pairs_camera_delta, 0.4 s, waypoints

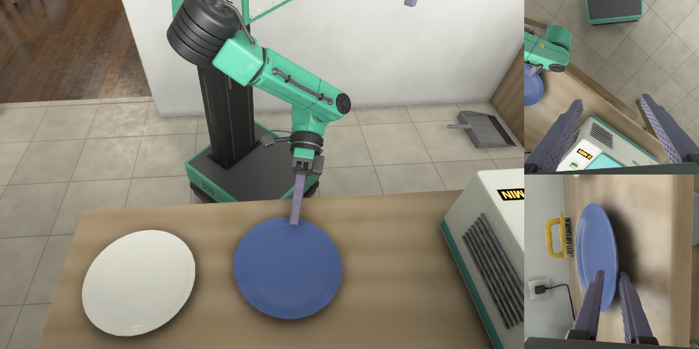R 65 90 701, -17 97 -16, 12 18 98, 20. L 271 -311 584, 2 64 77, 66 -58 47, 80. Camera 621, -2 -64 -77

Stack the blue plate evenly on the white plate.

R: position x=+0 y=+3 z=-2 rotation rx=+0.2 ry=+0.0 rz=+0.0 grip=-20 | L: position x=+0 y=+1 z=+0
